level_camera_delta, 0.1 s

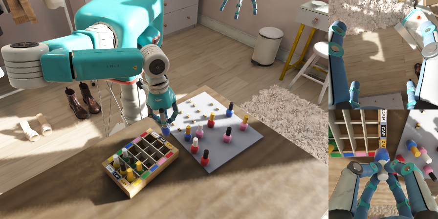R -4 528 512, 13 99 -4, 99 -13 1, 10, tips 0 -12 122, 11 0 122, 0 11 122, -12 0 123. L 322 390 1054, 0 100 0, -33 0 -94, 126, tips 0 73 123, 73 0 123, 0 -73 123, -73 0 123. Base. Camera 692, -1 68 73, 100 1 0

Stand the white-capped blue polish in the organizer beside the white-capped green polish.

R438502486500500502490t500514492i479500486m500479487r522500486 L500500500500500500500 B500500500
